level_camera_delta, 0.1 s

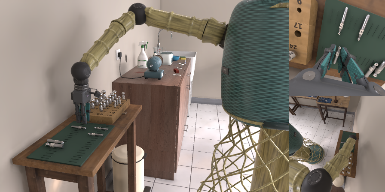R -293 451 1038, -4 100 1, -24 0 -97, 18. Camera 510, 0 31 95, 100 0 0

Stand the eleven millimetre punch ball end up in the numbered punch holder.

R499504499500500500500
